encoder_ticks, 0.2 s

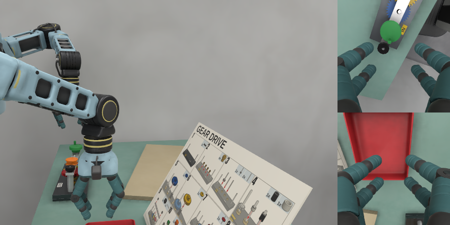R joints 65 103 -88 130 -102 70 47, 302 -398 101, 0 -2 -100, -96 29 0, 31, tips 19 -24 131, 19 24 131, -19 24 131, -19 -24 131. L joints 115 32 -113 129 -79 70 -82, 328 68 197, 1 0 -100, -99 -14 -1, 55, tips 18 36 131, 19 -35 131, -19 -35 131, -19 35 131. Torso joints 732. Base. Camera 150 -980 424, 47 86 -17, 88 -48 3
2783,3215,1049,3532,890,2844,2581,31,19,-24,131,19,24,131,-19,24,131,-19,-24,131,3361,2410,762,3510,1153,2844,1119,55,18,36,131,19,-35,131,-19,-35,131,-19,35,131,732,0,0,2048

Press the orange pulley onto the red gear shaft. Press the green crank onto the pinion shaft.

2784,3215,1050,3533,889,2846,2582,31,19,-24,132,19,24,131,-19,23,131,-19,-24,131,3419,2526,771,3603,1195,2888,1092,55,18,35,131,19,-35,131,-19,-35,131,-19,35,131,732,0,0,2048
